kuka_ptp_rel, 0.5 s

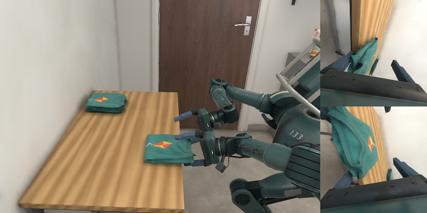R joints 95 35 -86 128 26 -84 -1, 511 -54 809, 93 18 -32, 32 -1 95, 109. L joints 131 32 -124 131 -150 65 26, 509 74 809, 93 -20 -31, 31 0 95, 108. Torso joints 59. Base. Camera 573 824 1373, 2 -89 -46, -100 -3 1

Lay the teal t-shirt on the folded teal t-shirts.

R: PTP_REL {A1 -0.54, A2 0.27, A3 -0.44, A4 0.99, A5 -1.29, A6 -0.02, A7 0.34}
R: GRIP(91.0)
L: PTP_REL {A1 -0.10, A2 -0.26, A3 0.04, A4 0.96, A5 -0.13, A6 1.14, A7 0.25}
L: GRIP(91.7)
